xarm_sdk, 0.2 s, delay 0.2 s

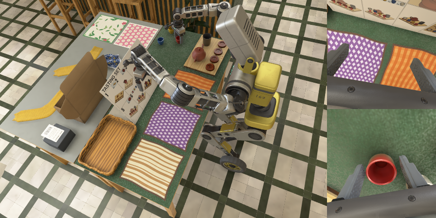R 559 -312 31, 0 0 -100, 80 -59 0, 62. L 520 238 220, 0 0 -100, 0 -100 0, 110. Base. Camera 34 868 1186, 29 -44 -85, -91 -40 -10
right.set_servo_cartesian([558.9, -311.7, 31.4, 179.9, -0.1, 53.5])
right.set_gripper_position(477)
left.set_servo_cartesian([520.0, 237.6, 219.9, 180.0, 0.0, 0.0])
left.set_gripper_position(850)
base.move(0.0, 0.0, 0.0)

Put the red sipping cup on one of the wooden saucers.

right.set_servo_cartesian([558.8, -311.8, 31.3, 179.9, -0.1, 53.5])
right.set_gripper_position(430)
base.move(-0.3, 0.0, 0.0)
